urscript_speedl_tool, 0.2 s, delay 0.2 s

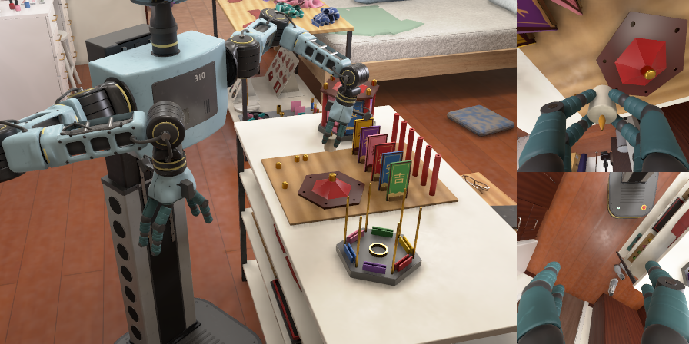R -166 665 903, 0 100 0, 68 0 74, 112, tips 19 -66 131, 19 66 131, -19 66 131, -19 -66 131. L 213 843 1597, -25 97 5, -20 0 -98, 15, tips 19 15 130, 19 -17 131, -19 -16 130, -19 15 130. Base. Camera 979, -1 51 86, 100 1 0

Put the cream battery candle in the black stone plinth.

speedl(in_tool([0.000, 0.000, 0.000, 0.00, 0.00, 0.00]), a=5) # right
rq_move(0) # right
set_thumb([0.000, 0.000, 0.000]) # right
set_index([0.000, 0.000, 0.000]) # right
set_middle([0.000, 0.000, 0.000]) # right
set_ring([0.000, 0.000, 0.000]) # right
speedl(in_tool([0.033, 0.193, -0.130, -0.05, 0.00, -0.24]), a=5) # left
rq_move(254) # left
set_thumb([0.000, 0.000, 0.000]) # left
set_index([0.000, 0.000, 0.000]) # left
set_middle([0.000, 0.000, 0.000]) # left
set_ring([0.000, 0.000, 0.000]) # left
set_base([0.000, 0.000, 0.00])
